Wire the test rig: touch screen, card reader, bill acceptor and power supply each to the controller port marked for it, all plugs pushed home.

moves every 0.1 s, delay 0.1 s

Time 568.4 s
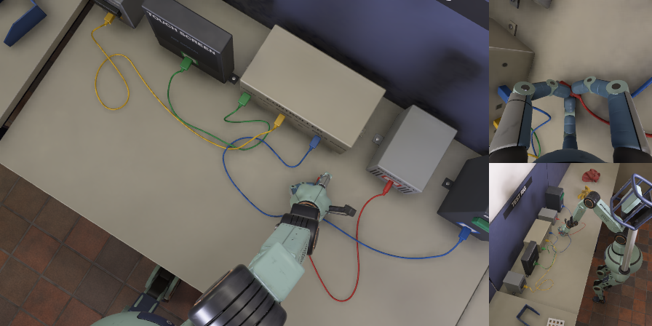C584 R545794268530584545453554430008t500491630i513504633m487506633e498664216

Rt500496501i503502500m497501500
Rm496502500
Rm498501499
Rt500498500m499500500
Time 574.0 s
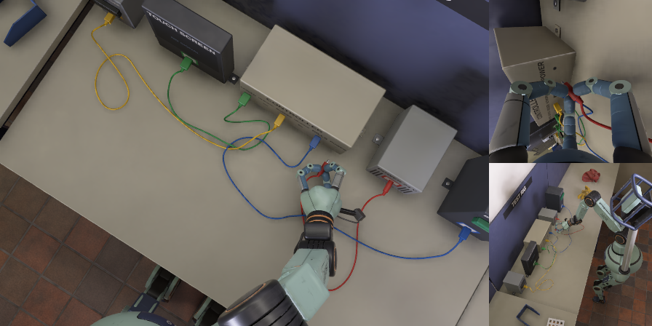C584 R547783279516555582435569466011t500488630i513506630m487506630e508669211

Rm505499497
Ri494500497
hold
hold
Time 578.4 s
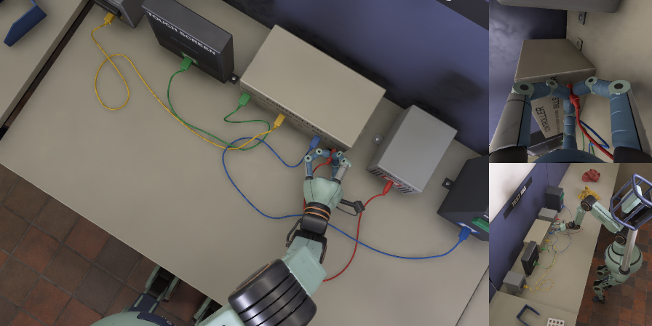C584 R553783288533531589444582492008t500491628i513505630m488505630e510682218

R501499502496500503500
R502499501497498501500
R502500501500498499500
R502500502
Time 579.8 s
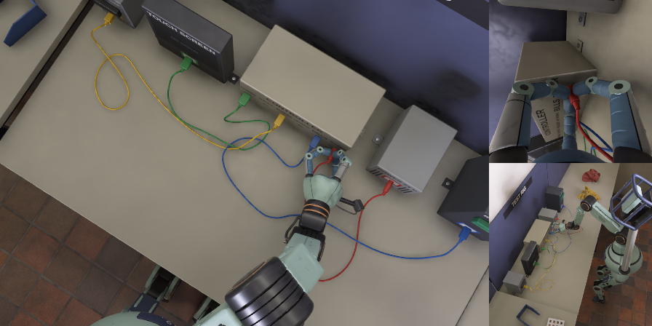C584 R554783288533533589443581490008t500491628i513505630m488505630e510681217

R500499500t500501500i492497495m508498495
Ri497499499m503499499
R500500500t500499500i501500500m499500500
Rt500497500i503502500m497502500
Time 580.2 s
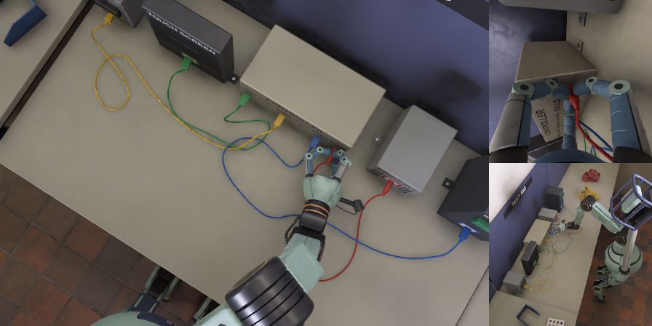C584 R554783288533533589443582490008t500491628i513505631m487505631e510680217

Rt500494500i504503500m496503500
hold
Rt500495501
Rt500496502i501501501m498502501
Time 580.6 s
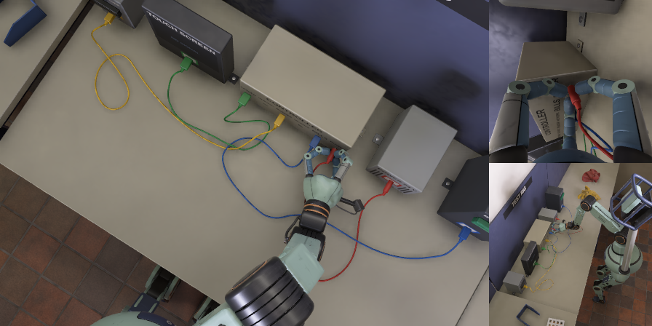C584 R554783288533533588443581490017t500485628i516508631m484507630e510680217

R499500500i501501501
R496501496501504498500m498502502
R492503492502508496500m498503502
R492503491501508496500
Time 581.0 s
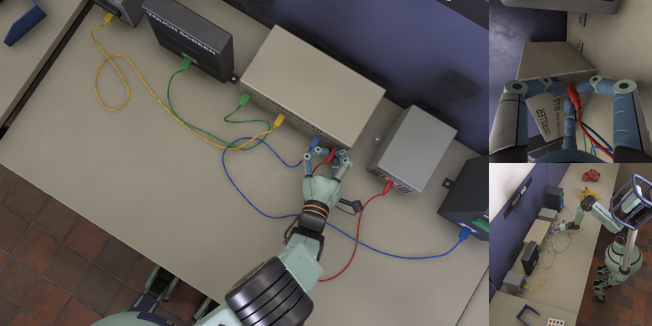C584 R553783287537532587444583493022t500482630i517509631m483508631e508681219

R494502492501507497500t500499501
R497502495501505498500i500501500
R498502497500503499500t500498502i501501501
Ri501501501
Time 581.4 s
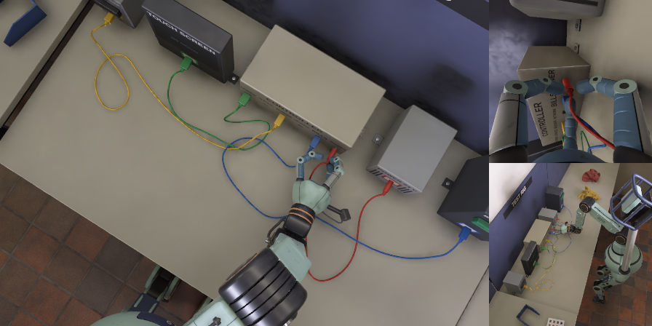C584 R551784284546529584447585499024t500481631i518509632m482510632e507681221

Ri501501501
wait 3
R500499499
R500498498t500505500i496498500m504498500
hold
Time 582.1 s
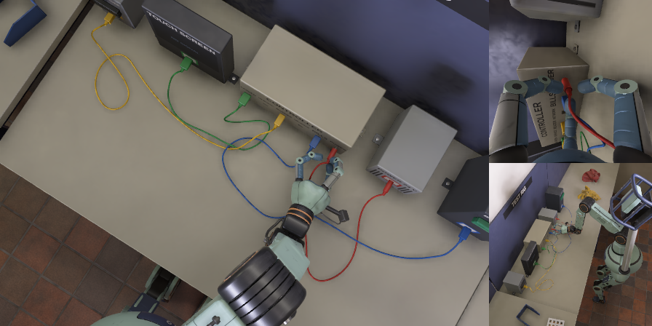C584 R551784283546529584447585500024t500481632i518510632m483510632e507681221

Ri496498500m504498500
Rt500504500i496498500m504498500
Ri496498500m504498500
Rt500503500i496498500m504498500
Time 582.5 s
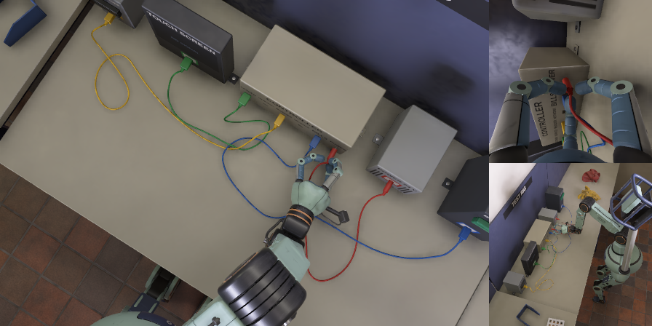C584 R551783283546529584447585499014t500486632i513507633m487508632e507681221

Rt500504500i496498500m504497500
Rt500499500i496498500m504497500
Ri499500500m504497500
Rm505497500
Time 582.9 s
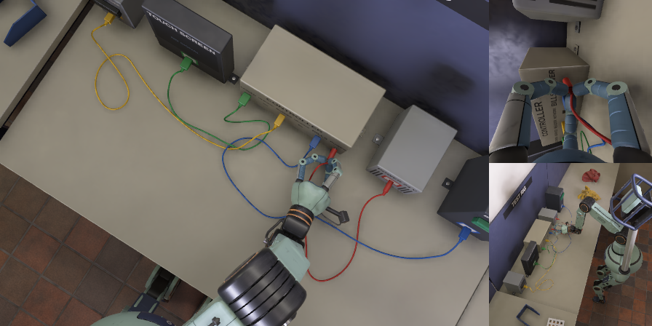C584 R551783283546529584447585500008t500487633i510506633m490506633e507681221

Ri500500499m505497499
Rm506497499
Ri499499499m502499499
R501500500t500507496i490494493m510495492
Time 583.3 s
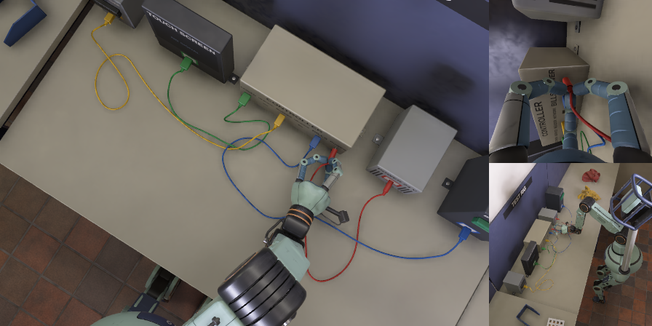C584 R551783283546529584447585500007t500485633i511506633m494503634e507681221

Rt500513491i483490486m516491484
Rt500514491i482490485m517490483
Rt500516489i481489483m520489480
R502501502t500517487i479488480m521488477
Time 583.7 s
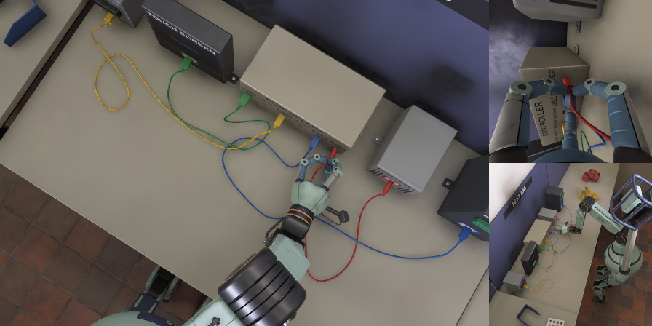C584 R551783283546529584447585500006t500486633i509506633m494504634e507681221

R503501504t500519485i477486477m523486474
R503501506t500519486
R504502507
R506502509
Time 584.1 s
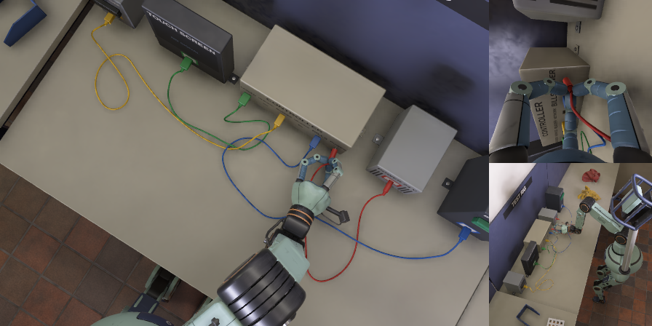C584 R551783283546529584447585500006t500486632i510506632m494504633e507681221

R507502511
R507502513
R506502513
R507502513i478485480m524489477
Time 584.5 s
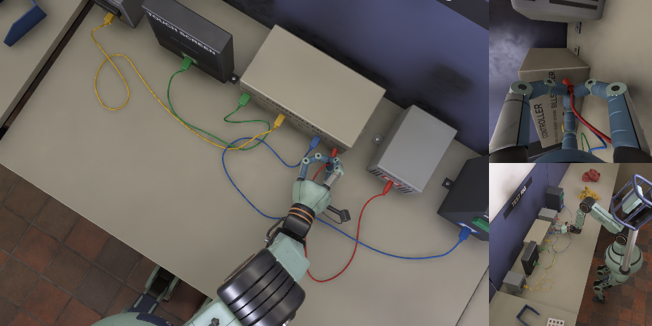C584 R551783284546529584447585500006t500486632i509507630m492502632e507682221

R507503512
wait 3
R504504510
R502504507
R500505506
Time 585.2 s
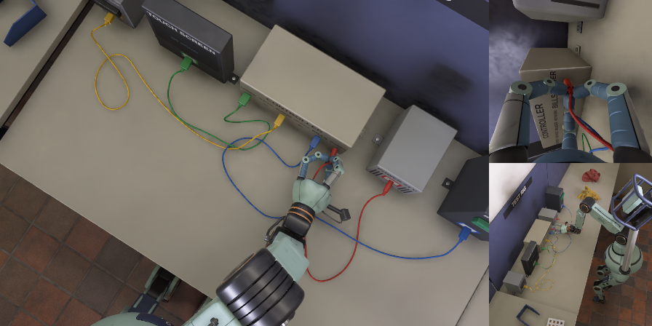C584 R551783285546528584447585500006t500486633i508507629m492502632e507682221

R500505506
R500505507
R500505508
R502505508
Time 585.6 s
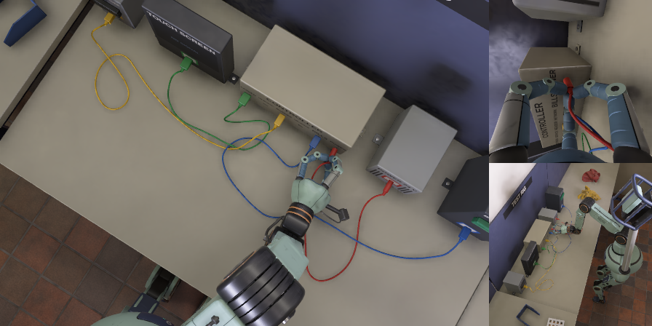C584 R551783285547528584448585501005t500485633i507507630m492501633e507682222

R503505509
R503505510
R503505510
R503505510
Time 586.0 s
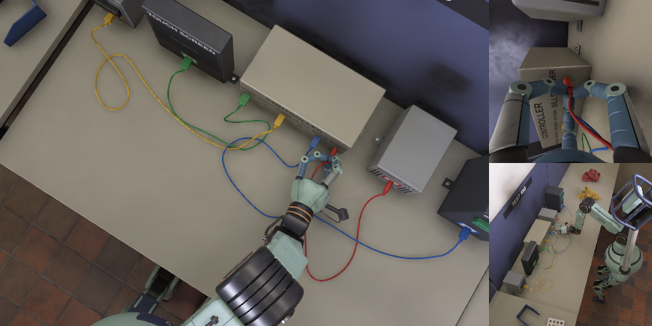C584 R551783285547528584448585501005t500485633i507507630m492501633e506682222

hold
hold
R501505506
R499505504
R498505502
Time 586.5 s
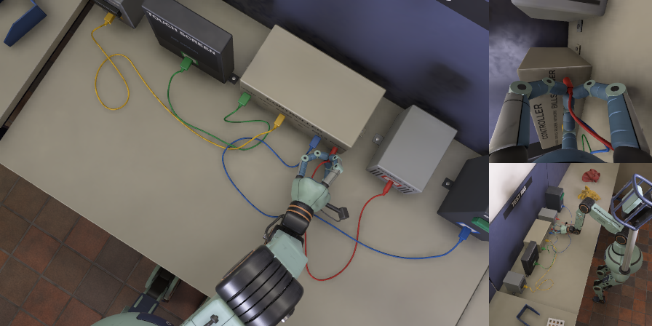C584 R551784285547527584448585501005t500485633i507506630m492501633e506682222

R498505501
hold
R498504501
R499504501t500521484i481486480m524489475
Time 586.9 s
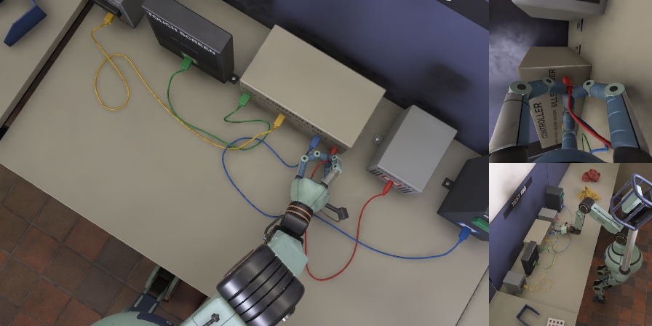C584 R550784285547527584448585501004t500485634i504507631m494502633e506682222

hold
hold
R499503501501500499500t500520485i484486482m523489477
R499503501503501498500t500520486i484486483m522489478
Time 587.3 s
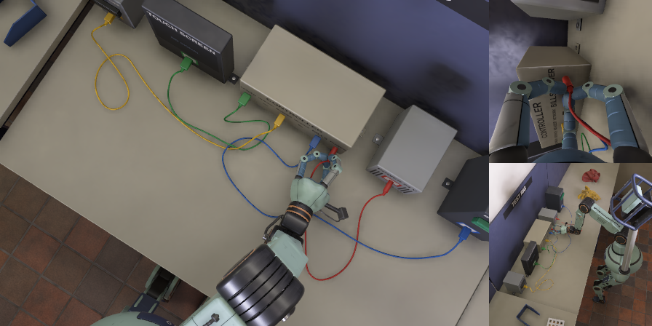C584 R550784285547527584448585501004t500485634i504507631m494502633e507683222

R500503501504501498500
R500503502504501498500t500519486i485487484m522490479
R501502503m521490480
R502502505501500500500t500519487i486487485
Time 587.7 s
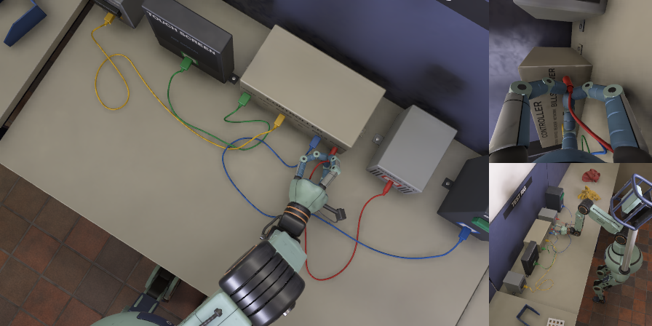C584 R550784285549520585451587507003t500485634i504507631m494502633e507687224

R503502507t500518487
R504502508
R505502509
R506502510
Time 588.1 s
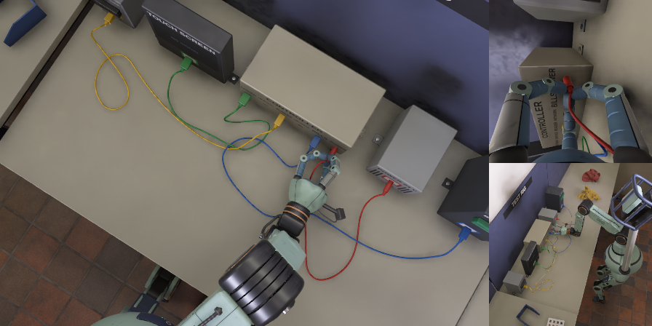C584 R551784286549519585452587508004t500485634i504507630m493502633e507687224

R506502510
R506502511i486487486m521490482
hold
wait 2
R503501505
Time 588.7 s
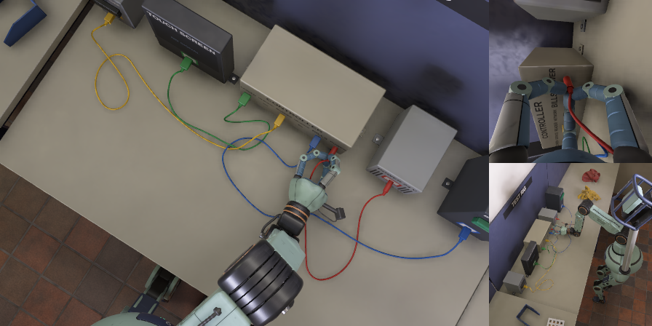C584 R551784286550519585452587508004t500485634i504507630m493502632e507687224

R501500501500500500500i486489487
R500500500t500514491i491491491m515493487
Rt500506496i500497498m503500496
R501500501t500501498i507501501m495505499
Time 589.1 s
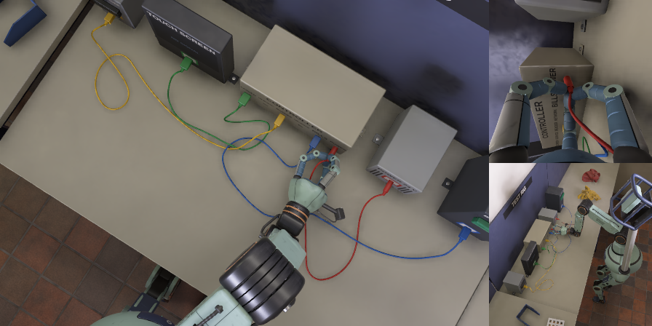C584 R550784286550519585452587509004t500485634i504507630m494502633e507687224

Rt500500499i509502502m493506500
Rt500500499i509501503m493506501
R500500500t500498499i510501503m494504501
R500500499t500497499i508500502m495503501
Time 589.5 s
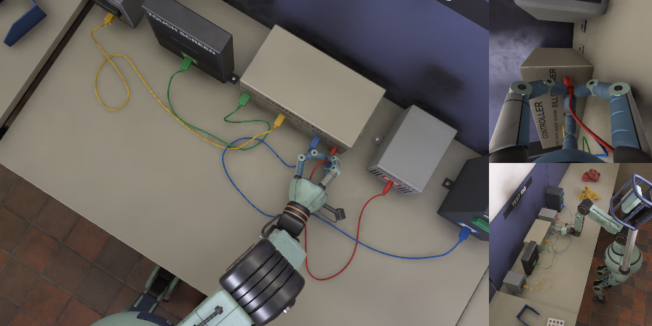C584 R551784286550519585452587508013t500485633i513509632m488507631e507687224

R500499498t500496500i504501500m493504501
R501498497m493504502
R501497496t500494500i503502499m490506501
R501490493i503502500m491505501
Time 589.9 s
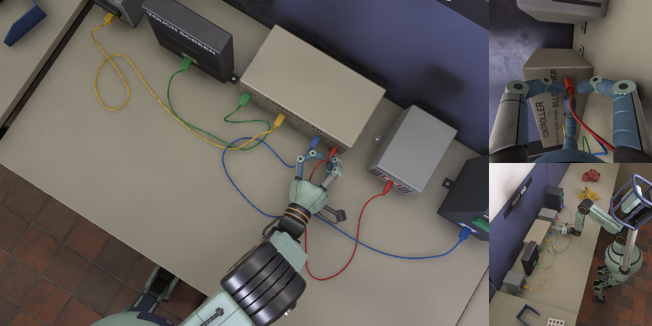C584 R551783284549520585452587508027t500479632i518510632m480512633e508686223

R501481490t500497500m493504500
R501470487m500499500
R500462484m503498500
R496457480498500501500
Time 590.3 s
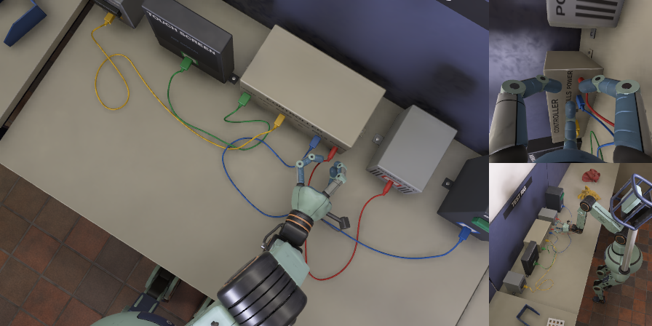C584 R551771279550520585452587508032t500477632i520511633m477513633e506674217

R491457479496500503500
R488456477493500504500
R486458477490500505500
R486460477490500506500
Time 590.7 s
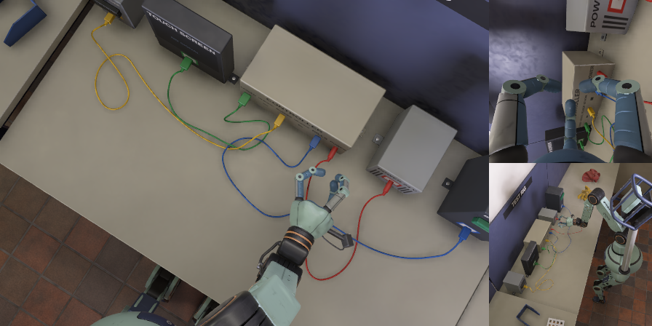C584 R546753269549531582447585500030t500477632i520511633m479512633e494651204

R487463478491500506500m501500500
R490471483492500505500
R494480488494500503500
R497490494
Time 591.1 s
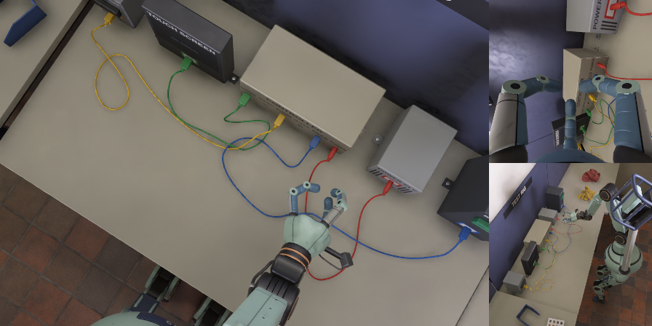C584 R542740260546543578441580490030t500477632i520511633m480512633e479636192

R499497499499500501500
hold
hold
hold
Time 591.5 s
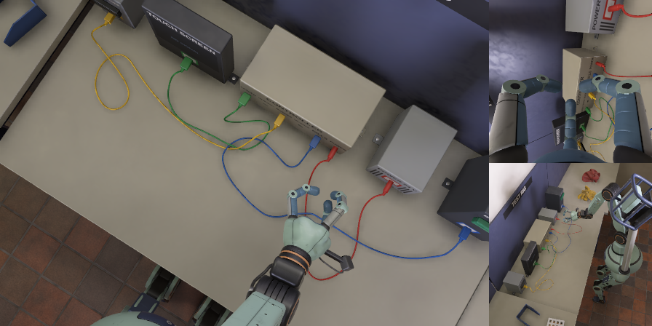C584 R541739260546544577441580490030t500477632i520511633m480512633e478635191

hold
hold
hold
hold
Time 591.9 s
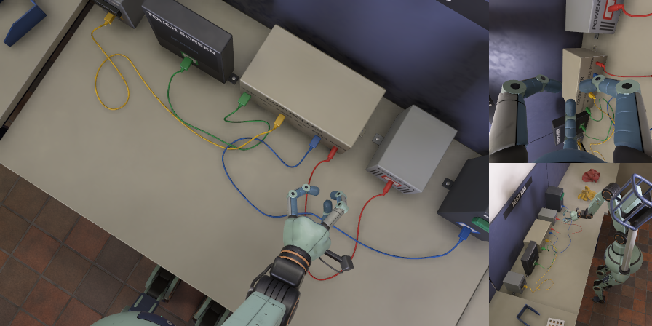C584 R541739260546544577441580490030t500477632i520511633m480512633e478635191

hold
hold
hold
hold
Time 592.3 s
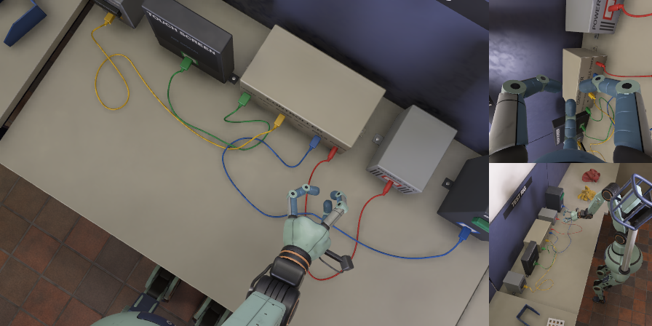C584 R541739260546544577441580490030t500477632i520511633m480512633e478635191

done
